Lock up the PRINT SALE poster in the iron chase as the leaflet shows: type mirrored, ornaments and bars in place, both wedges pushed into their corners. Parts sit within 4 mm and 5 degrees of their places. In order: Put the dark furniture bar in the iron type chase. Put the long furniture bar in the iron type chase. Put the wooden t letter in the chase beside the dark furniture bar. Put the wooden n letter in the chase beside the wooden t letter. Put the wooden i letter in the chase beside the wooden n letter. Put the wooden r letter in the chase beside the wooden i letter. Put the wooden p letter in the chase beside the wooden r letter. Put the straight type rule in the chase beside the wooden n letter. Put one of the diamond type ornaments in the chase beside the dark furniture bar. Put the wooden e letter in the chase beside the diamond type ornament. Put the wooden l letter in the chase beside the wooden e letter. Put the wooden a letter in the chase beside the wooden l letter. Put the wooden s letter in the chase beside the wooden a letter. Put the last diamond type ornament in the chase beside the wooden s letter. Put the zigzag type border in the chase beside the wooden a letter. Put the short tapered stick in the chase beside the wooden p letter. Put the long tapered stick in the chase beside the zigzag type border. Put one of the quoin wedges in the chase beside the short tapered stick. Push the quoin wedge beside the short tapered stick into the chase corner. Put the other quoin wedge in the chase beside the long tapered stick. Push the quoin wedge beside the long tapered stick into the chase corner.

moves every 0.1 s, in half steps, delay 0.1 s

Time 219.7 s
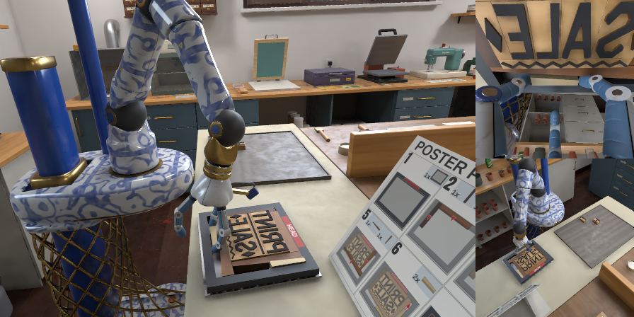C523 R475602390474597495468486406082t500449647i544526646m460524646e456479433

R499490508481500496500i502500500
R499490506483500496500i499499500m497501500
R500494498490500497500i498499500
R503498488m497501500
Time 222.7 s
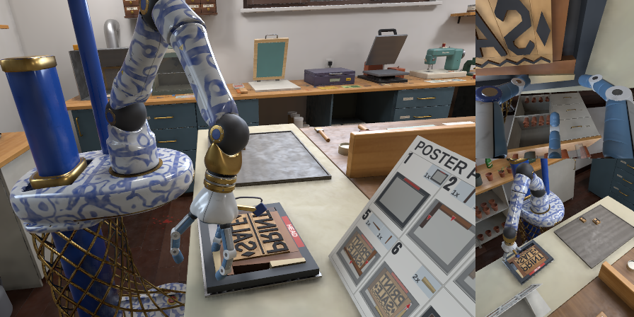C523 R479600367477596482467476409085t500448647i544525646m457525646e459484426

R499496510
R499494508t500502500
R500490504
R500488502t500499500
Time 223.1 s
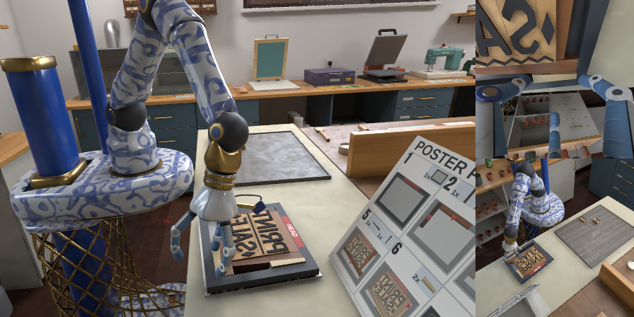C523 R478599369477596482467475409084t500450647i544525646m457525646e458483427

R500488502t500499500
R498490500
hold
R500498500
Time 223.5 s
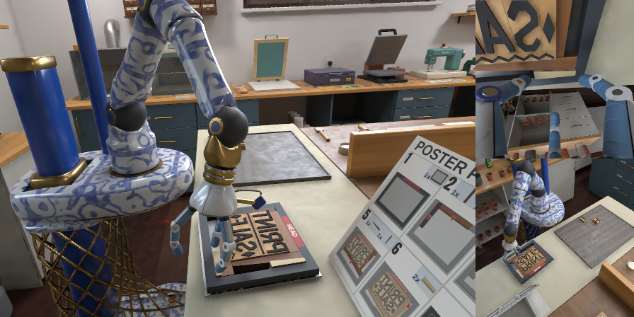C523 R478597369477596482467475409084t500450647i544525646m457525646e457482428

hold
hold
R500486500t500496500i503502500m496502500
R500472500t500490500i508505500m491505500e484488504
R507468507t500485500i513508500m487508500e481486506
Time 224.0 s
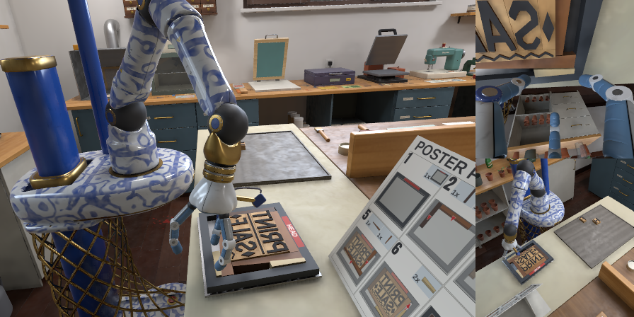C523 R478594369477596482467475409092t500446647i547527647m454527647e456480429

R518470514504500496500t500483500i515509500m485509500e483488510
R531458525507500491500t500485500i516509500m484509500e480482516
R540444536511500489500t500483500i515509500m485509500
R545434541513500487500t500487500
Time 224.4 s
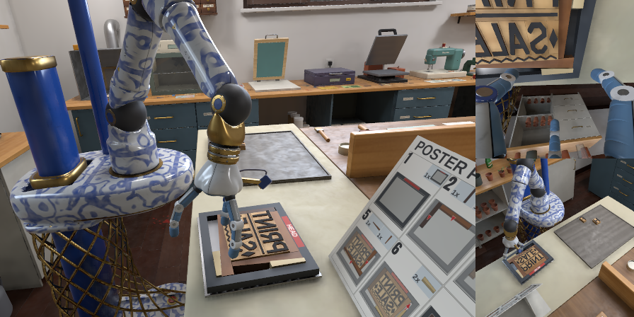C523 R484585374483598486466481408136t500424647i566539647m434538647e451477432

R547430543512500485500t500493500m495503500
R549430545512500485500i501500500
R549432543513500487500t500501500
R545440539513500487500
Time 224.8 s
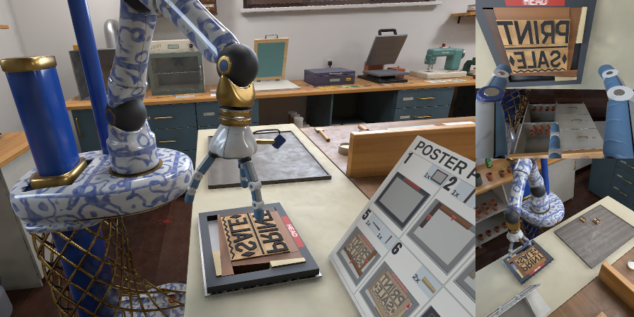C523 R495570384493600494465492407142t500418647i571541647m429541647e446472437

R538448532511500489500
R525464521507500491500
R515480512
R507492505
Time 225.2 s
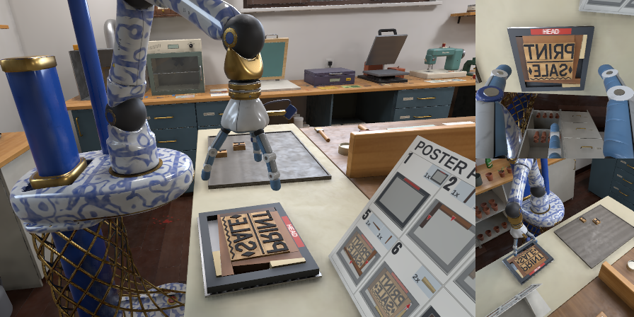C523 R501562389500600499465499406142t500418647i571541647m429541647e443471439

hold
hold
hold
hold
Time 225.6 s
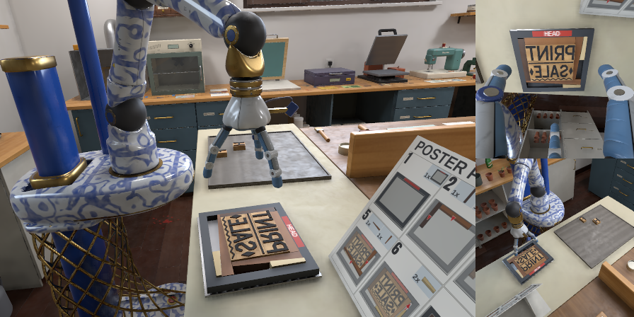C523 R501562389500600500465499406142t500418647i571541647m429541647e444471439

hold
hold
hold
hold
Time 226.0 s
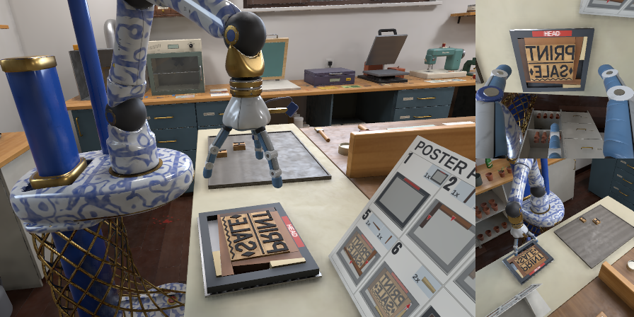C523 R501562389500600500465499406142t500418647i571541647m429541647e444471439

done
